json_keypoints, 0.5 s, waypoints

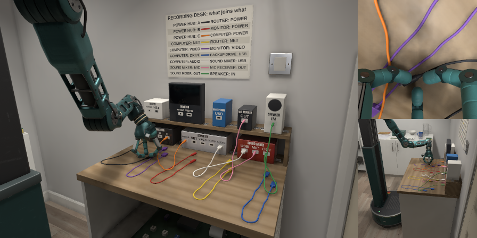R 494 95 13, -1 -1 -100, -21 98 -1, 21, tips 0 -19 137, 16 9 137, -16 9 136. Base. Camera -258 -480 430, 85 46 -26, 47 -88 -2
{"arm": {"points": [495.4, 95.8, 132.7, 498.6, 75.0, 12.8, 490.2, 114.7, 12.6], "thumb": [0.0, -18.8, 136.8], "index": [15.9, 9.2, 136.5], "middle": [-16.1, 9.3, 136.2]}, "base": [0.0, 0.0, 0.000]}

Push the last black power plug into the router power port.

{"arm": {"points": [497.3, 100.7, 126.3, 501.0, 80.2, 6.5, 491.5, 119.2, 6.2], "thumb": [0.0, -18.5, 136.6], "index": [16.6, 9.2, 136.7], "middle": [-16.0, 8.8, 136.1]}, "base": [0.0, 0.0, 0.001]}
